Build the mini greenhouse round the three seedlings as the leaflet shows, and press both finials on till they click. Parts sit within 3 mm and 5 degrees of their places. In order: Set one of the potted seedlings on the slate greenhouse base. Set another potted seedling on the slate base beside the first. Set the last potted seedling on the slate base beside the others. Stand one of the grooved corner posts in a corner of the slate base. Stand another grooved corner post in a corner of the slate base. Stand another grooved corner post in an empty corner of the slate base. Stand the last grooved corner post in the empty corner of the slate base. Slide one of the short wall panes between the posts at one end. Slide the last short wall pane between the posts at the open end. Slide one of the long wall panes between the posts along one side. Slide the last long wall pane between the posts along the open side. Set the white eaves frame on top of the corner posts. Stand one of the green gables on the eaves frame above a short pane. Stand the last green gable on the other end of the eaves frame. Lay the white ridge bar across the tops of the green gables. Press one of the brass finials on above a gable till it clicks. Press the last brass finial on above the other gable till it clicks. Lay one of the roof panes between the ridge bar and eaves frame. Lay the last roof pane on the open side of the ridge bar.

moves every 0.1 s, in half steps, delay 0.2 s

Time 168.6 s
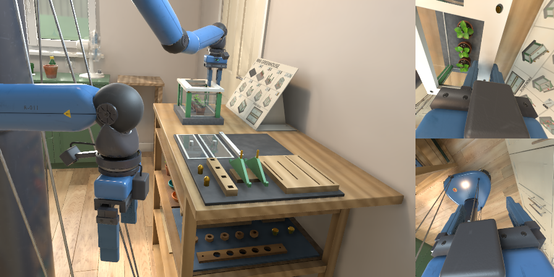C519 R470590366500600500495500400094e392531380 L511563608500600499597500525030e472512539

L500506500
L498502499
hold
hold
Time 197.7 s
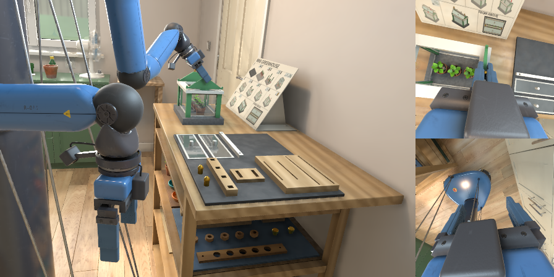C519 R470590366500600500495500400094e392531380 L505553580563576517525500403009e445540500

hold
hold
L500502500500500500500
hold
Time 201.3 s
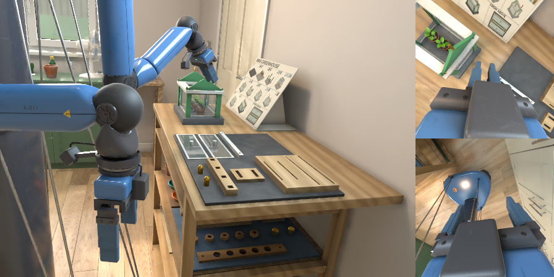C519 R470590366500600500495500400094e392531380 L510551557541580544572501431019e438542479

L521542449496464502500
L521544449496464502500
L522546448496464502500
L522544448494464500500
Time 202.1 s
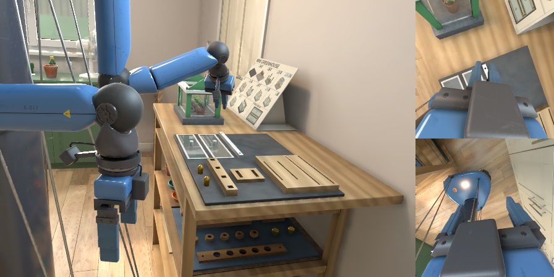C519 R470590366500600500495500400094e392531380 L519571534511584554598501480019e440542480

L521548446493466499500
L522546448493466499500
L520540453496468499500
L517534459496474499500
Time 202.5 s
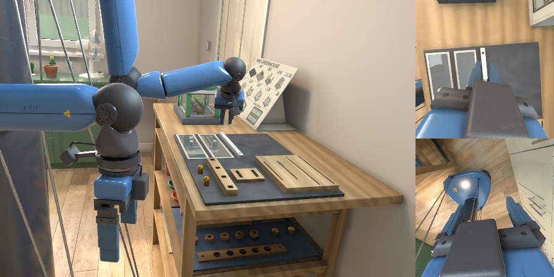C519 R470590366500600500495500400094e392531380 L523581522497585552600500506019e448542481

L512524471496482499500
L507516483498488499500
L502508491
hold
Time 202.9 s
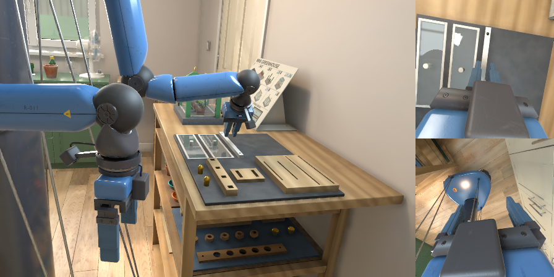C519 R470590366500600500495500400094e392531380 L527588514488586549597500524019e454541481

hold
hold
hold
hold
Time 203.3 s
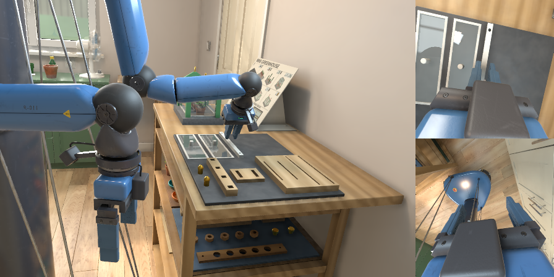C519 R470590366500600500495500400094e392531380 L527589514487586549597500525019e455541481

hold
L497510503
L496522505499500502500
L496528507
L499524507
L499514504
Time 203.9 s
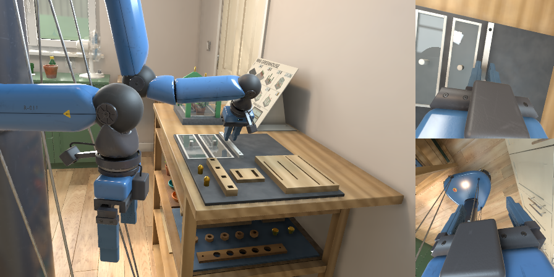C519 R470590366500600500495500400094e392531380 L526592514487587548597501525019e454541481

hold
hold
L500498500500500500481
hold
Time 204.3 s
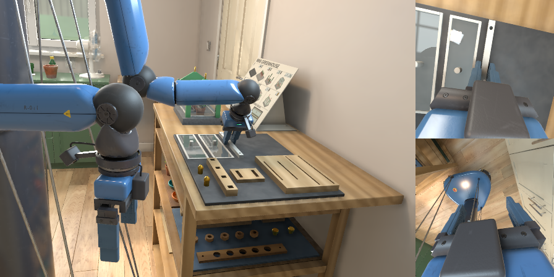C519 R470590366500600500495500400094e392531380 L526594515487587548597501525019e454541481

L500500500
hold
hold
hold
hold
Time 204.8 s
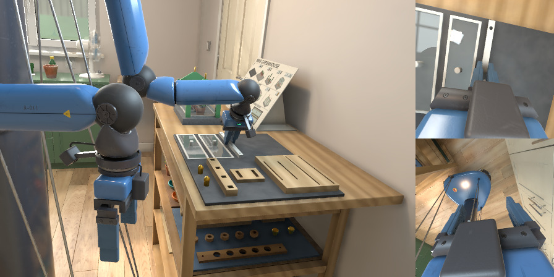C519 R470590366500600500495500400094e392531380 L526594515487587548597501525013e454541481

hold
L500488500
L500474500
L500456503
L501442508
L503442521
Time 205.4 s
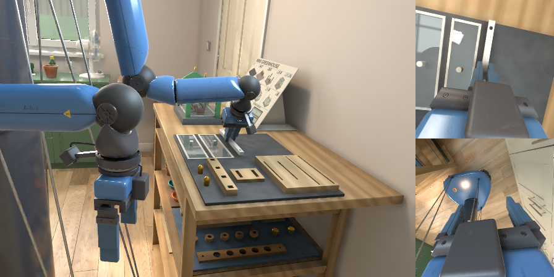C519 R470590366500600500495500400094e392531380 L526589515487587548597501525013e454541481

L506452535
L510454552
L511450569
L511446579
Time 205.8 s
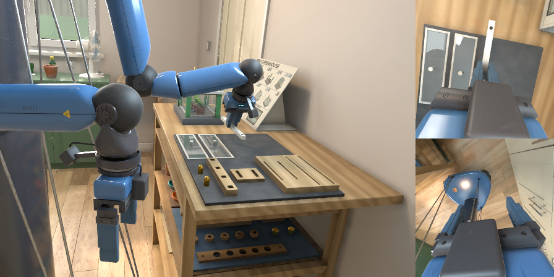C519 R470590366500600500495500400094e392531380 L528577523487587548597500525013e458540483

L511442581
L508442584
L504444586
L500444585
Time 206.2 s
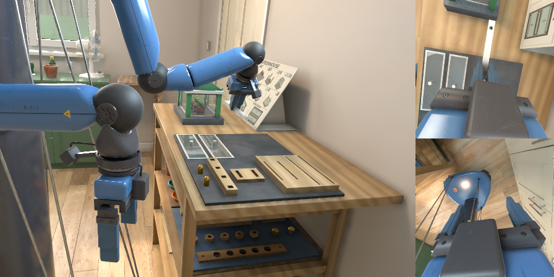C519 R470590366500600500495500400094e392531380 L530565541487587548597501525013e465538489

L497444585
L491446586
L486448586
L473450585
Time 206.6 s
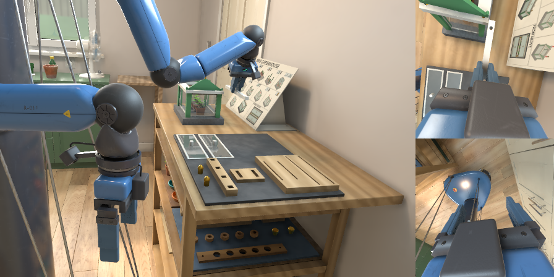C519 R470590366500600500495500400094e392531380 L530553560487587548597501525013e473534498

L461454583501500498500
L451458580
L444460576
L438464571
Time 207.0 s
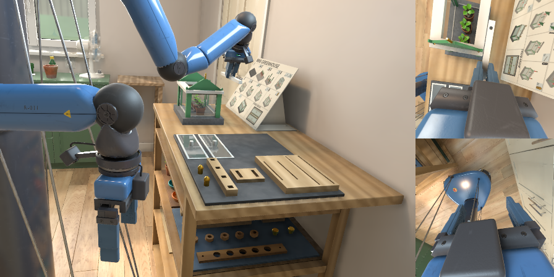C519 R470590366500600500495500400094e392531380 L523543578488587548597500525013e474530508

L434466569
L431466567
L430468564
L436472555
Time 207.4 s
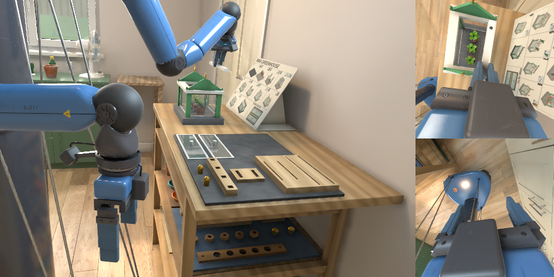C519 R470590366500600500495500400094e392531380 L509535594488587548597500525013e471528516

L445478545
L460490534
L470502525
L482524514
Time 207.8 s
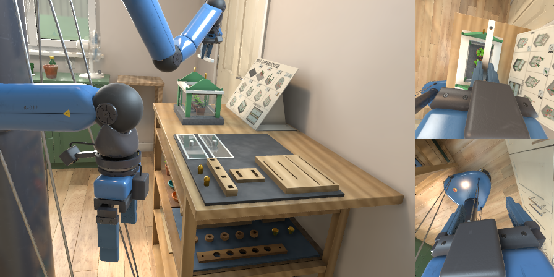C519 R470590366500600500495500400094e392531380 L497531605488587548597500525013e468526523

L492542506
L496540502
L498530499
L500518500
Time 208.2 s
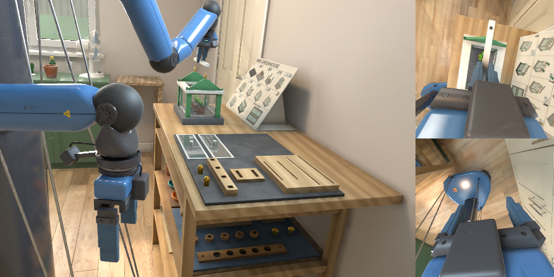C519 R470590366500600500495500400094e392531380 L494538607487587548597500525013e465528521

L500508500
hold
L500502500
hold
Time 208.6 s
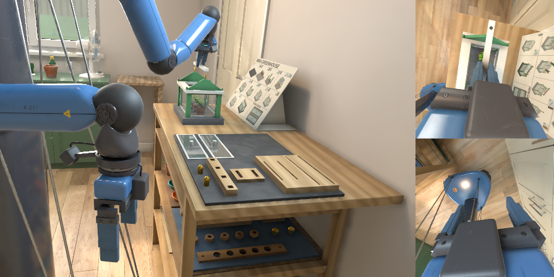C519 R470590366500600500495500400094e392531380 L494541607488587548597500525013e464529520

hold
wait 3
L498502499
L498504499500498503500
L500508500
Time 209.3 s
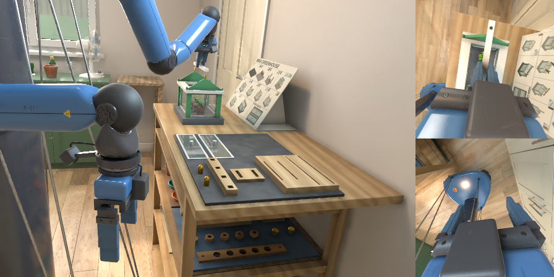C519 R470590366500600500495500400094e392531380 L494541607487587548597500525013e464529520

L500510500
L500510500
L500508500
L500508500
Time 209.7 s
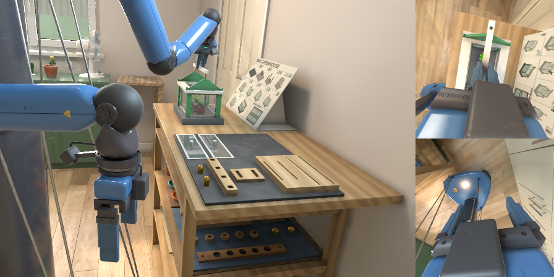C519 R470590366500600500495500400094e392531380 L494543607486587548596501526013e464529519

L498510499
L498510499
L500510500
L500510500
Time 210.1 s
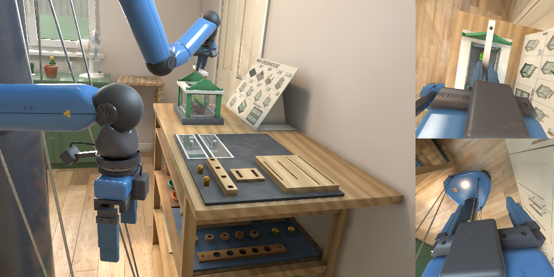C519 R470590366500600500495500400094e392531380 L494546607486587548597501526013e463530519

L500510500
L500510500
L500508500
L500506500
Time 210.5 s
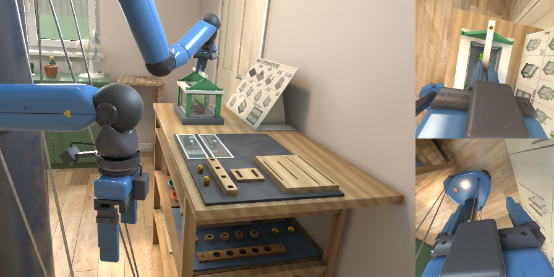C519 R470590366500600500495500400094e392531380 L494548607486587548596501526013e463530518

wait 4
L498500499500500500515
hold
hold
hold
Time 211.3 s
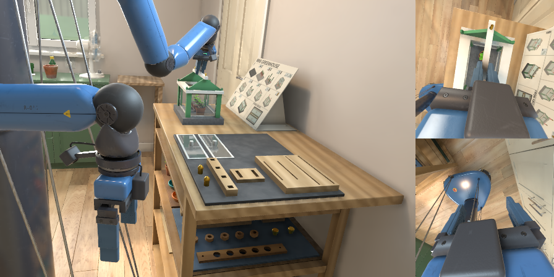C519 R470590366500600500495500400094e392531380 L494549607486587548596501526013e463531518

hold
hold
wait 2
L503486497
L502472494
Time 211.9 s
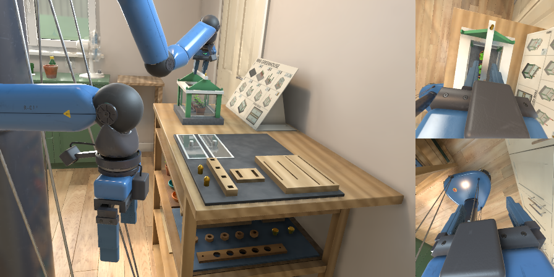C519 R470590366500600500495500400094e392531380 L494549607486587548596501526028e463531518

L501454493
L501442493500502500504
L502446486498506499500
L503464473498508499500
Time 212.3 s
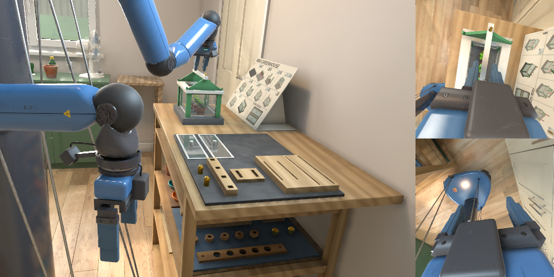C519 R470590366500600500495500400094e392531380 L494541606486586548597501526028e465529520

L504488456497512500500
L506506439497518500500
L508514419497524500500
L509518404496528499500
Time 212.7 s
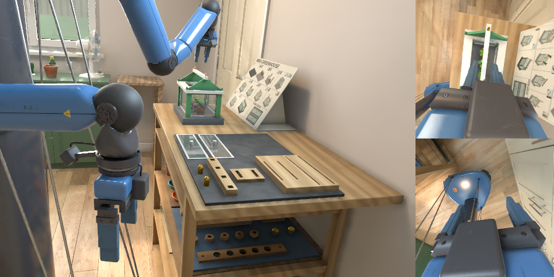C519 R470590366500600500495500400094e392531380 L495535599491587548598501518032e463532515

L510520397494530500500
L510524394494530500500
L509526396494530500500
L509526396493530499500
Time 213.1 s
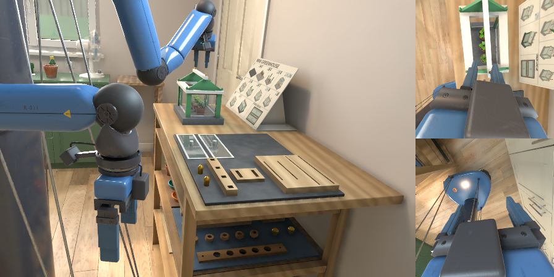C519 R470590366500600500495500400094e392531380 L496539577501589546600501496032e456538500

L510526394493530502500
L510528394493532502500
L510530397494532500500
L510530397494530500500
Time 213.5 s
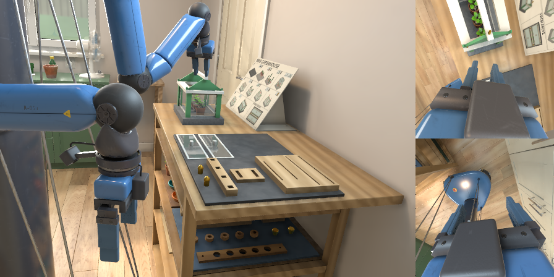C519 R470590366500600500495500400094e392531380 L498545554510590541596501473032e445542485

L509532396493530502500
L509534396493530502500
L510538397496530502500
L509538399496530502500
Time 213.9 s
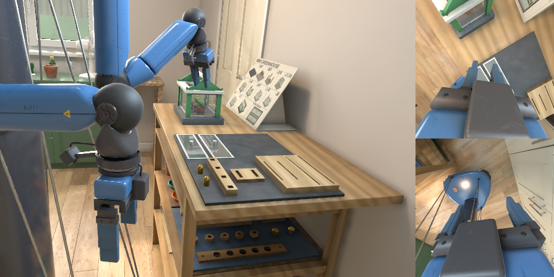C519 R470590366500600500495500400094e392531380 L499552531518592534588501452032e430542475

L509540399495530503500
L510540397495530503500
L510540397495530503500
L508540397495530503500
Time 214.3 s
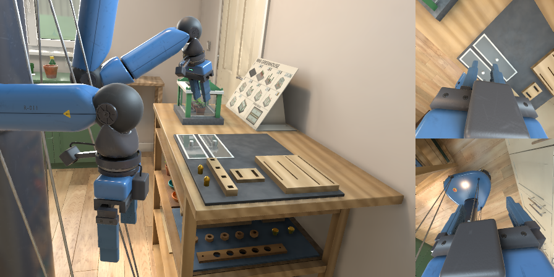C519 R470590366500600500495500400094e392531380 L501560509523593527574501433032e416539475

L508542397495528503500
L508542397495528503500
L508542397495530503500
L508542397495530503500
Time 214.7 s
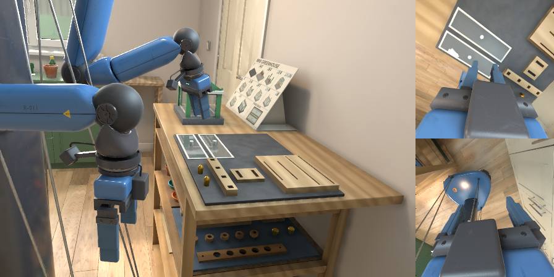C519 R470590366500600500495500400094e392531380 L502569486525595520558501419032e411538485

L509542399496530505500
L508542400496528505500
L507538410496526505500
L505534427497520503500
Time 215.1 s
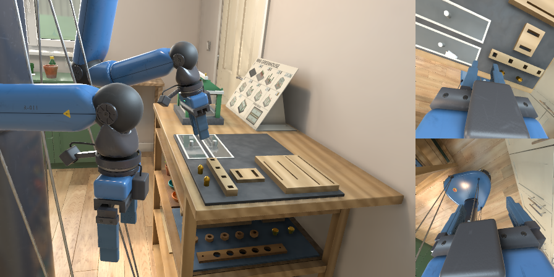C519 R470590366500600500495500400094e392531380 L502578465526596512538501408032e418539491

L504530453499512502500
L501526477499506502500
L502514491497504500500
L501504498
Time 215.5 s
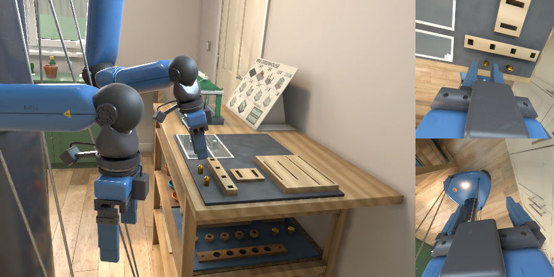C519 R470590366500600500495500400094e392531380 L503585451525596508526501404032e423540491

hold
L500500500
hold
hold
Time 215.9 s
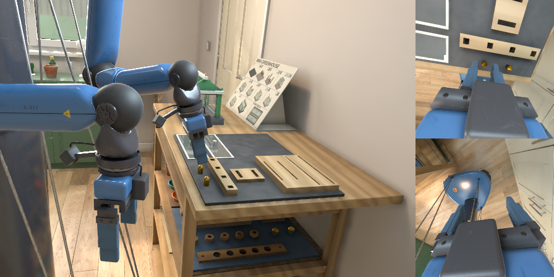C519 R470590366500600500495500400094e392531380 L503586451525597507525500403032e423540491

hold
L502508501
L502518501500498500500
L503528503
L504532501
L504528501
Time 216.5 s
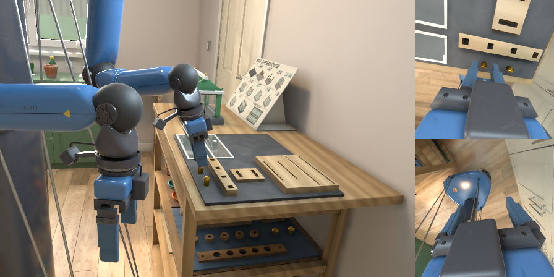C519 R470590366500600500495500400094e392531380 L504590451525597507526500403032e423540491

L503520500
L500510500
hold
hold
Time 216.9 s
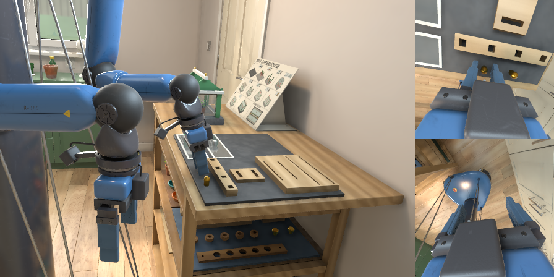C519 R470590366500600500495500400094e392531380 L504595451525597507526500403032e423540491

L500500500499500502468
hold
hold
hold
hold
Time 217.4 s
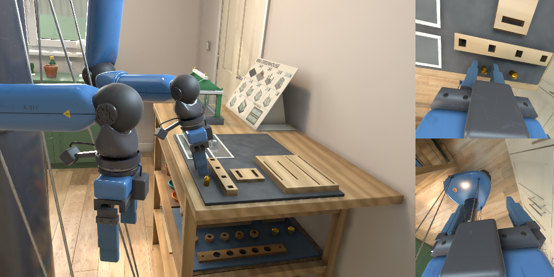C519 R470590366500600500495500400094e392531380 L504595451525597506526500403026e423540491

hold
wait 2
L500486500
L500472503
L503458508500498500500
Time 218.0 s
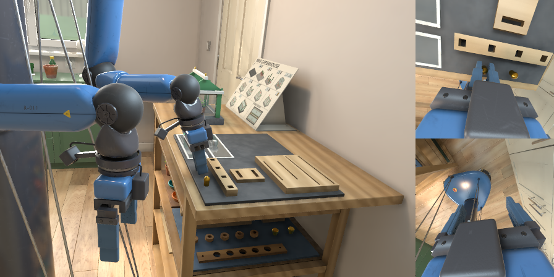C519 R470590366500600500495500400094e392531380 L504594451525597506526500403015e423540491

L510448519500496500500
L520454541501490498500
L527466563503484500500
L535472581502480501500
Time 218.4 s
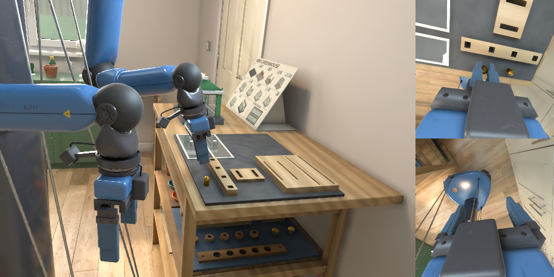C519 R470590366500600500495500400094e392531380 L506585454525597506528499404015e423540489

L541474592500476500500
L542472598501474498500
L539472598503476500500
L539472598503476500500
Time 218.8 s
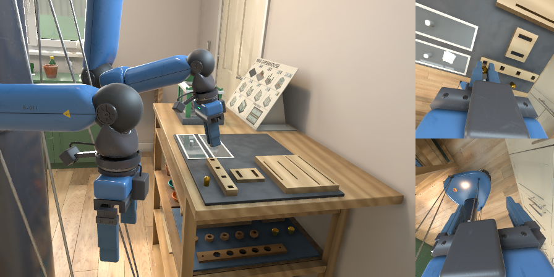C519 R470590366500600500495500400094e392531380 L514579472523597510543499410015e426541483

L536472598503476500500
L533472601501476498500
L531470601500476500500
L528470602502476501500
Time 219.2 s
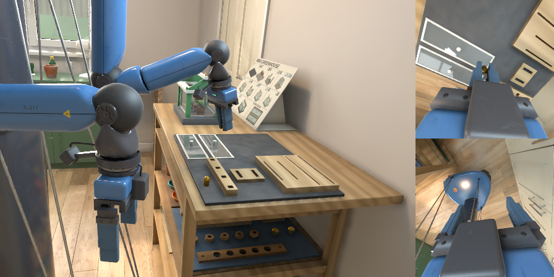C519 R470590366500600500495500400094e392531380 L523572494521597515559500419015e437542480

L528470602503478500500
L522470602501478498500
L518470604500478500500
L514470603502478501500
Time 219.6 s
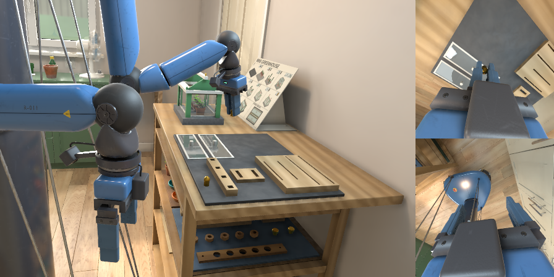C519 R470590366500600500495500400094e392531380 L529566516518597518572499430015e450541484

L508468603503478500500
L498468602500480500500
L490468603500484500500
L480468602503484500500
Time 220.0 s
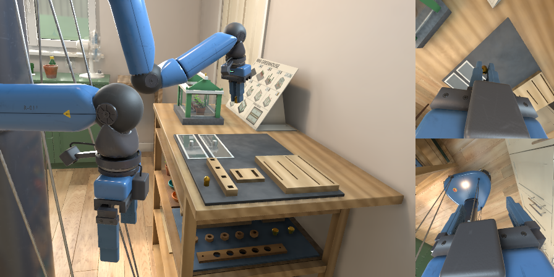C519 R470590366500600500495500400094e392531380 L532559539515597521582500443015e462538494

L472470598503486500500
L466470596500486500500
L461468596500488500500
L459468595502488501500
